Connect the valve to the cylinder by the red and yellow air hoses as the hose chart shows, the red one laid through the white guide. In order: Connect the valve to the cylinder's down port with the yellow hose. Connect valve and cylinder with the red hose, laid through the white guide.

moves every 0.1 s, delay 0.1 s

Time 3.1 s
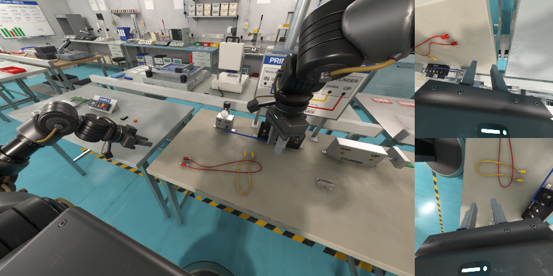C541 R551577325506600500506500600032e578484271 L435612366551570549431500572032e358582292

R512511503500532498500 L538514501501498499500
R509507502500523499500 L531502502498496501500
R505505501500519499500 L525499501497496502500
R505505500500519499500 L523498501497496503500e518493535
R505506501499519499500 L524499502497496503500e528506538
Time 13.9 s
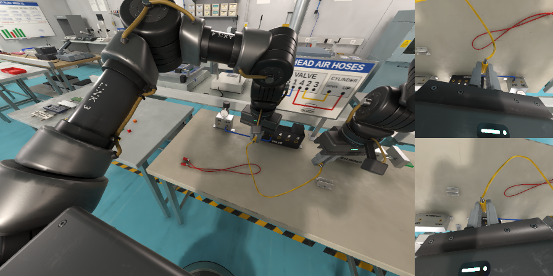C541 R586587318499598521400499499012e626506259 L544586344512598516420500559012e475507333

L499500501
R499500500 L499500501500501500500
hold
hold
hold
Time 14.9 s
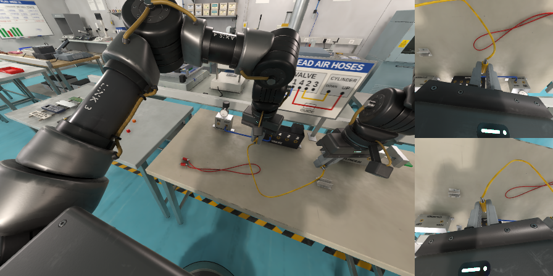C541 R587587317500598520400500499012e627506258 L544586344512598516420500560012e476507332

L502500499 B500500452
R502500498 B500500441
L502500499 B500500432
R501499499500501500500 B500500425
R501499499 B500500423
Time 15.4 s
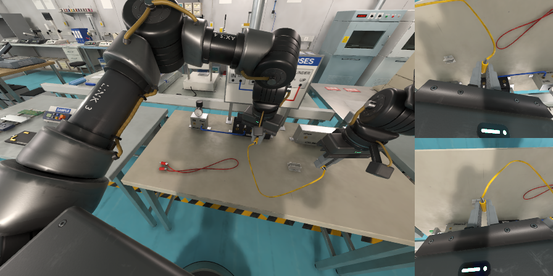C541 R587587317499598520400500499012e627506258 L544587344512598516420500560012e475507332

L500499499 B500500420
B500500422
B500500425
B500500433
B499500441
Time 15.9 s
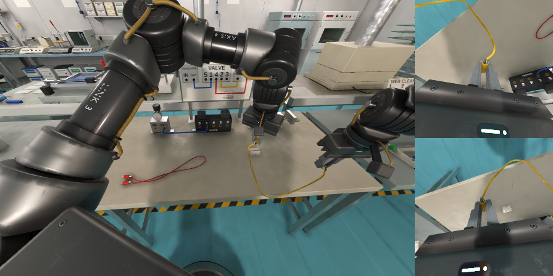C541 R587587317500598520400500500012e626506258 L544586344512598516420500560012e475507332

L498500500 B499500451
L498500500 B500500464
R498500501 B500500477
L498500501 B501500491
R497500502 L497500502 B509500499
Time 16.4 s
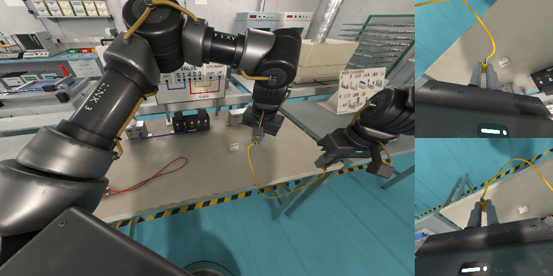C541 R587587317499598520400500500012e626506259 L544586344512598516420500560012e475507332

B523500501
B537500501
R503503504499499500500 B550500502
L503503504 B559500503
B563500502
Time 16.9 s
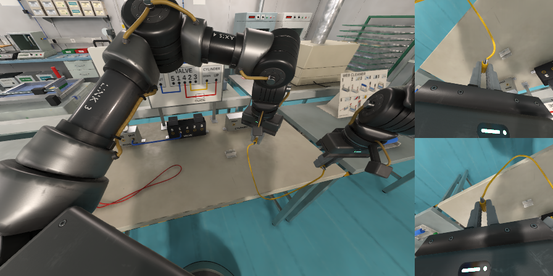C541 R586587317500598520400500499012e626506259 L544586344512598516420500560012e475507333

B561500502
B556500502
B546500501
B532500500
B517500500
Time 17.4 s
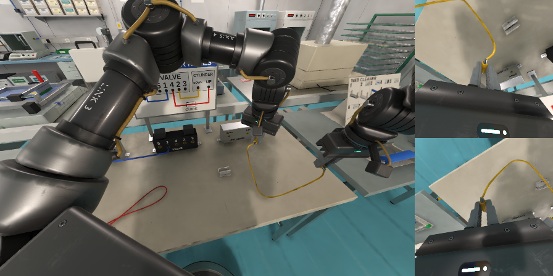C541 R586587317500598519400500499012e626506257 L544587344512598516420500560012e475507331

B505500504
B500500514
R498498498 B499500529
B500500544
R499502505 L498502504e499497499 B500500557
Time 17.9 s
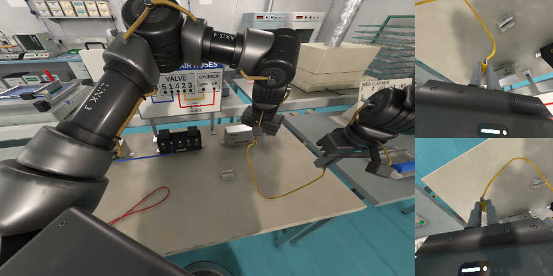C541 R586587318500598520400500499012e626506259 L544586344512598516420500560012e475507333

R498500503 B500500567
B500500573
B500500576
R499499499 L499499499500499500500 B500500577
B500500573
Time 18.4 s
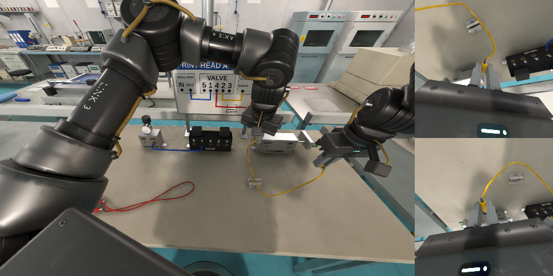C541 R586587318500598520400500499012e626506259 L543587344512598516420500560012e475506332

B500500565
B500500556
R501500498 L501499498 B500500544
B500500529
R502500498 B500500514
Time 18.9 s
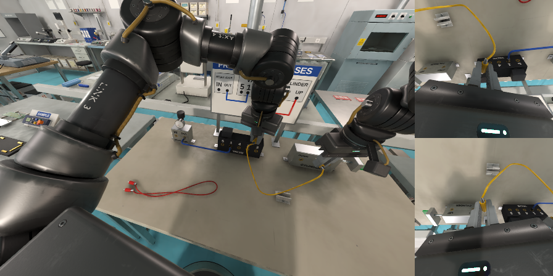C541 R586587318500598520400500499012e626506259 L544587344512598516420500559012e475506332

R503500498 L503500499
L502500499500501500500
hold
hold
hold
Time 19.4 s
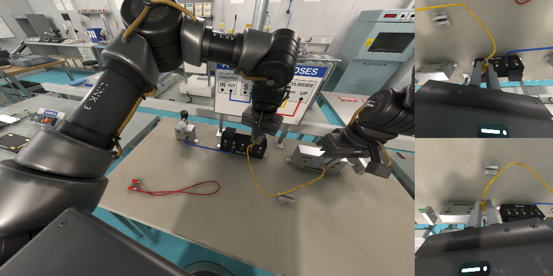C541 R587587317500598520400500499012e626506259 L544587344512598516420500560012e475506332

hold
hold
hold
hold
hold
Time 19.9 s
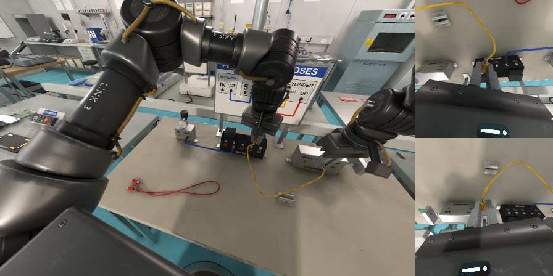C541 R587587317500598520400500499012e626506259 L544587344512598516420500560012e475506332

R507502508500502500500 L502504507500498500500
R516506517500504500500 L506509514500496500500
R529511531500506500500 L510519524500493500500
R538516540500508500500 L513529530500490500500
R540526544500510500500e495520522 L512539528500488500500
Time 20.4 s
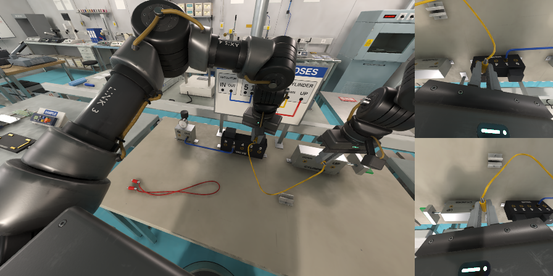C541 R596590327501598519400500506012e626511263 L547593352511598516415500553012e480512334

R535535541500510500500 L509544520500488500500
R523544530500510499500 L506545511501489500500
R512550520500509499500 L503545507501489500500e513530505
R504554511500509499500 L503544504501490499500e512529504
R500553508501508500500 L503543504500491499500e510532505
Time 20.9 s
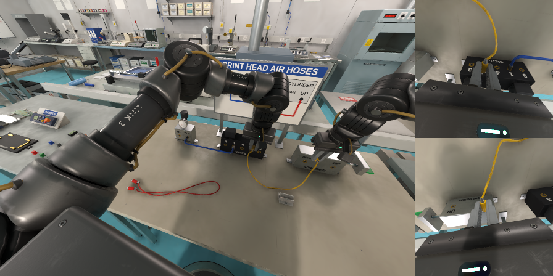C541 R606611340504598518402500522012e624524273 L550614358507598518407500537012e487527336

R499545505501507500500 L503536503500492500500e507533505
R499534504501505500500 L502526503500494500500e505527504
R499520502 L501514501
R499508501500501500500
hold
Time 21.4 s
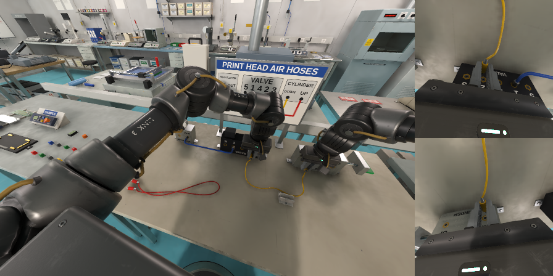C541 R605626342505598518404500529012e623534277 L551625359506598519404500529012e490537337

hold
hold
R500499500
hold
hold
hold
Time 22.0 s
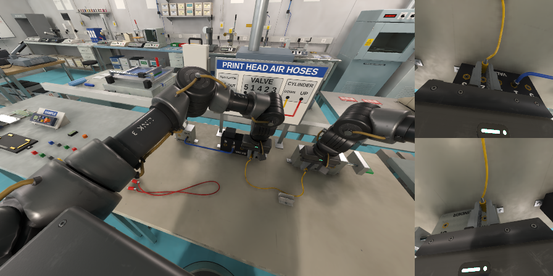C541 R605625342505598518404500529012e623534277 L551625359506598519404500529012e490537337

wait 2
R504499504 L498500506
R508499508 L498500512
R509499511 L498500515
R507500512 L501500513
R505500511 L502500511
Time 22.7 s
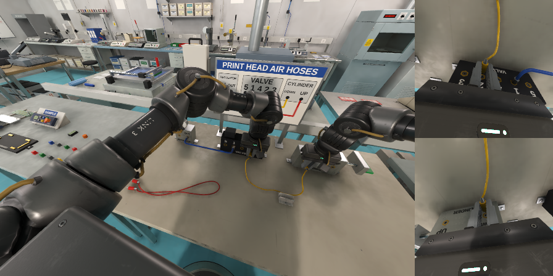C541 R608625345505598518404500529012e623534278 L550625363506598519404500529012e489538338

R504500511501500499500 L503499511
R504500513502500499500 L504499515502499499500
R505500518503500499500 L506500520503499499500
R507500522 L507502523504500499500
R508500525504501499500 L508502527505500498500
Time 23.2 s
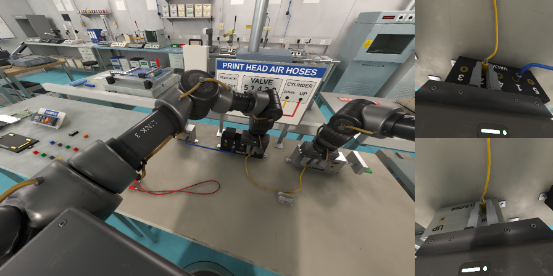C541 R610625350505598517404500528012e620537284 L551625367505598517404500529012e494540338

R508500525505500499500 L508502527
R506500521 L507502524
R504500515504500499500 L504502516504499498500
R502500508503501499500e504492495 L502502509503500499500
R500500502502500499500 L500502503502500499500
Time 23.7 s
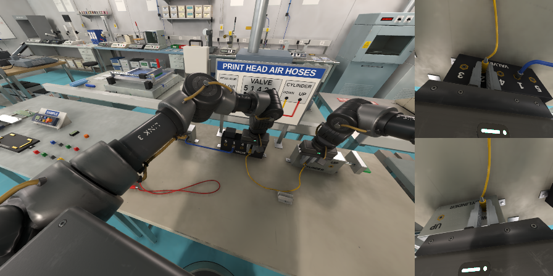C541 R610625352505598517404500528012e619537285 L552625369505598518404500529012e493540338

R499500497501500500500 L499501498501500499500
R498499496 L498501498
R499499497 L499501498
R499499497500500500500
hold
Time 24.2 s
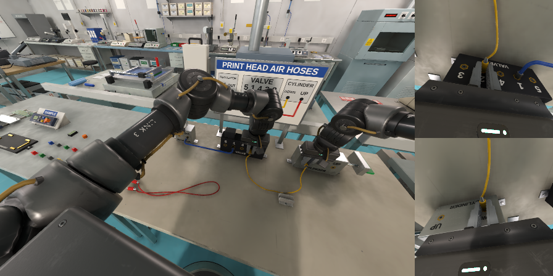C541 R609625348505598518404500529012e620535280 L551625366506598519404500529012e490539337

hold
R500499502500500500500 L500501503
R501500506501500500500 L501501508501500500500
R503500511 L503502513502500500500
R505500515502500499500 L505502518503500499500
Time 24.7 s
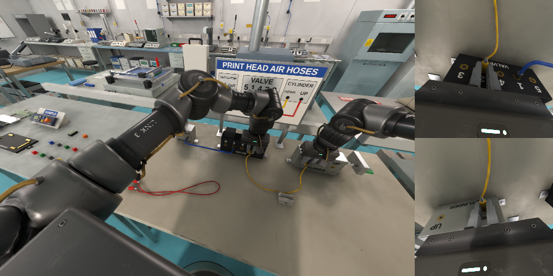C541 R610625350505598518404500529012e620536282 L551625368506598519404500529012e492540337

R506500519503500499500 L507502522504500499500
R508500523 L508502526505500498500
R508500524505501499500 L508502527
R507500523 L507502526
R505500516504500499500 L505502520504500498500
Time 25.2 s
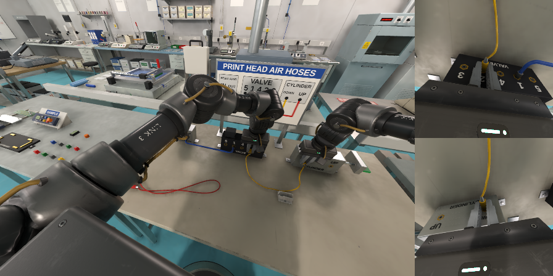C541 R611625353505598517404500528012e618537287 L552625371505598518404499529012e496542339

R503500509503500499500 L503502512
R500500502502500499500 L501502504502500499500
R498500497501500500500 L499502498
R498500496 L498501498501500499500
R499500496 L499501498
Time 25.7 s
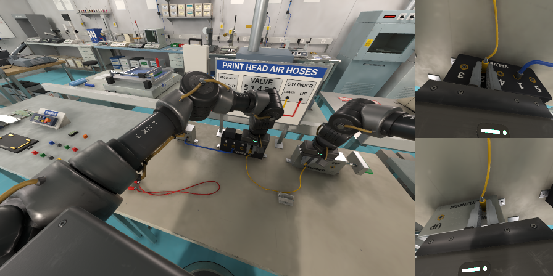C541 R609625349506598518404500529012e620535281 L551625366505598519404500529012e490539337

R499500497500500500500
hold
hold
R498500496499500500520 L498501498499500500520
hold
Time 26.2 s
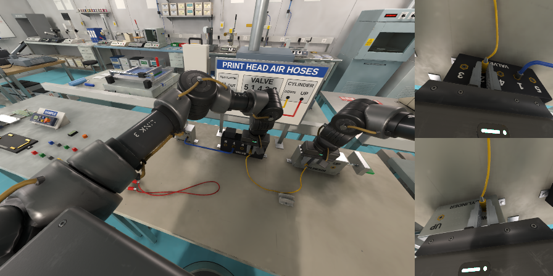C541 R609625349506598518404500529012e620535280 L551625366506598519404500529012e490539337

hold
hold
R500499499
hold
R500500501
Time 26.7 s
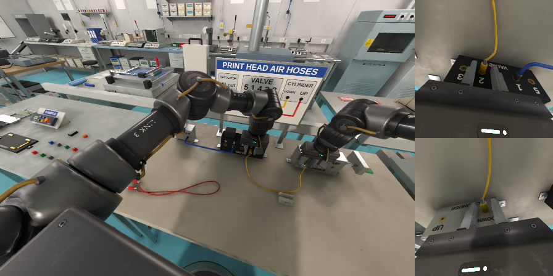C541 R609625348506598518404500529032e621535280 L551625366506598519404501529032e490540338

hold
hold
hold
hold
hold
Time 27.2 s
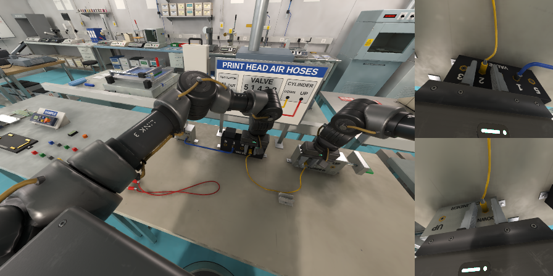C541 R609625348506598518404500529032e621535280 L551625366506598518404501529032e490540337

hold
R500494498 L499489498
R499487497e500487496 L498477495500501500500
R498477495 L492467491500509500500
R495471492500498500500 L483465487500519500500
R489470487500493500500 L473471485500532500500
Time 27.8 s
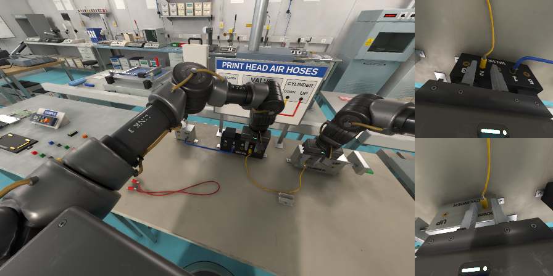C541 R608618346505598518404500528032e621530278 L548615363508598518408500539032e485532339

R480473482500486500500 L466480484500542500500
R472480477500480500500 L462487482500549500500
R467485472500475500500 L460489482500551500500
R464487470500473500500e507484485 L459490481500552500500
R463487469500472500500e505484486 L459490481500552501500
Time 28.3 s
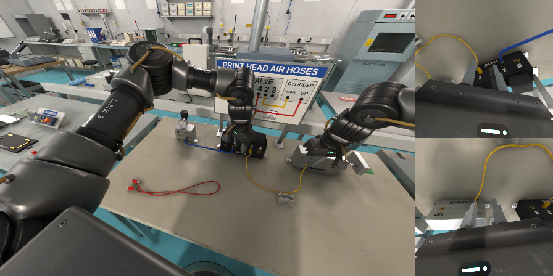C541 R596608335500598519400501496032e625521271 L531608355519598508460500592032e459524346

R462488469500472501500e503485488 L459490480499552501500
R462488469500472501500 L458489481499551500500
R465488471500474501500 L460490482499549500500e462487497
R469490474500476500500 L464491484500545500500
R476492480500482500500 L472493487500535500500
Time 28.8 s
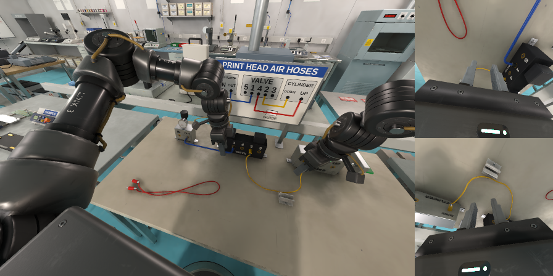C541 R579603321491598518411501454032e626515266 L513603346519598493538500592032e440518345

R483494486500487500500 L480495491500524500500
R491497492499493501500 L490498495500513501500
L496500498
hold
hold
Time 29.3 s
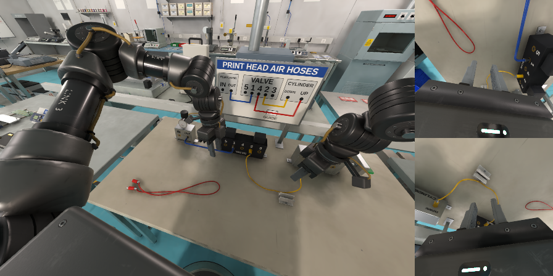C541 R575601317489598516417500444032e625514266 L507601343516598489558500581032e436517344

hold
B500500503
B500500510
B500500521
R499500501 B500500532
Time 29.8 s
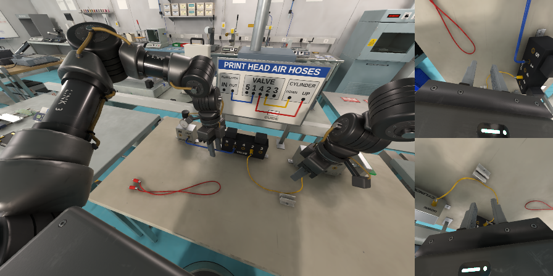C541 R575601317489598516417500444032e625514266 L507601343516598489558500581032e436517345

B500500544
L498500501 B500500553
L498500500 B500500561
R499500500 B500500568
R499500500 B499500574
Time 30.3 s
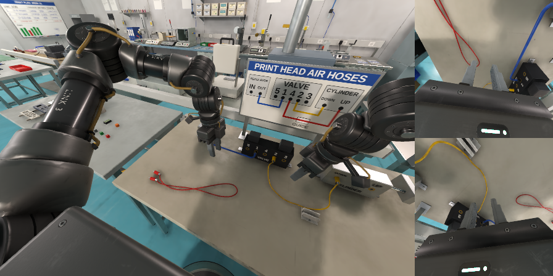C541 R575601318489598516417500444032e625514266 L507602343516598489558500581032e436517344

L499499500 B499500580
B500500582
R499499500 B500500584
B500500584
B499500582
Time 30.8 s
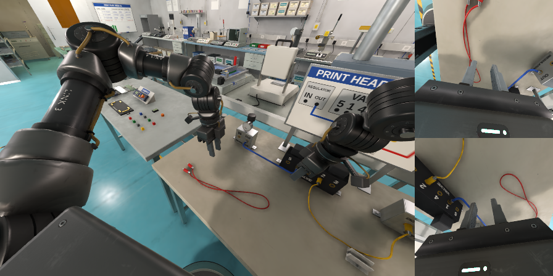C541 R574601318489598516417500444032e625514266 L507601343516598489558500581032e436517344

B500500580
B500500574
B500500569
B499500562
B500500552
